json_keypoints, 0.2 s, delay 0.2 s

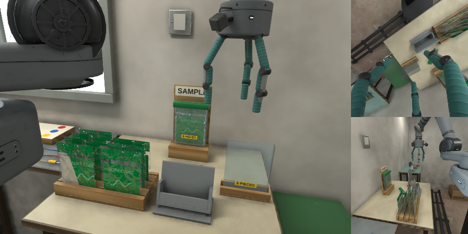R 381 -373 1104, 0 0 -100, -17 99 0, 107. Camera -135 -344 1233, 93 19 -32, 21 -98 2
{"arm": {"points": [381.7, -373.3, 1224.0, 392.0, -435.7, 1103.9, 371.0, -310.6, 1104.1]}}

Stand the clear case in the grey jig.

{"arm": {"points": [433.8, -401.6, 1170.4, 464.2, -427.4, 1050.4, 403.2, -375.8, 1050.4]}}
